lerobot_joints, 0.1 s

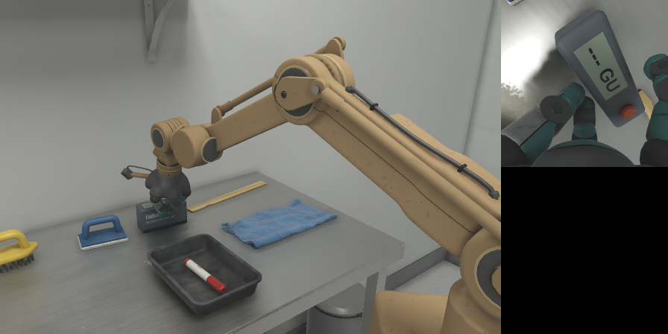R joints 39 66 119 -3 74 74, 636 -497 63, 18 -21 -96, -38 -92 13, 41, tips 0 -11 120, 62 36 120, -8 5 119. Torso joints 190. Camera 296 486 568, 12 -93 -36, -99 -13 1
{"j1.pos": 38.5, "j2.pos": 65.6, "j3.pos": 119.1, "j4.pos": -3.1, "j5.pos": 74.5, "j6.pos": 73.6, "grip.pos": 31, "thumb_x.pos": 0.0, "thumb_y.pos": -11.1, "thumb_z.pos": 120.0, "index_x.pos": 62.2, "index_y.pos": 35.9, "index_z.pos": 120.0, "middle_x.pos": -8.1, "middle_y.pos": 4.7, "middle_z.pos": 119.0, "t1.pos": 190.2}

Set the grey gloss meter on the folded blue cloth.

{"j1.pos": 38.7, "j2.pos": 66.5, "j3.pos": 118.2, "j4.pos": -2.7, "j5.pos": 75.9, "j6.pos": 73.4, "grip.pos": 29, "thumb_x.pos": 0.0, "thumb_y.pos": -9.8, "thumb_z.pos": 119.8, "index_x.pos": 62.2, "index_y.pos": 35.5, "index_z.pos": 120.0, "middle_x.pos": -9.1, "middle_y.pos": 4.7, "middle_z.pos": 119.1, "t1.pos": 190.2}
